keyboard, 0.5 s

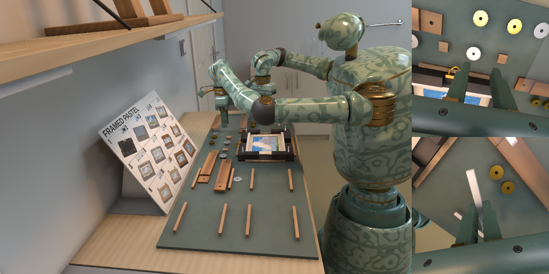R 214 437 1266, -2 100 -1, -75 0 67, 9. L 37 430 1123, 1 100 -1, 21 0 98, 30. Base. Camera 531, -4 40 92, 100 10 0

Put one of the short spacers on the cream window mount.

R> a13 f2 s78 k1 e47 l1 x3
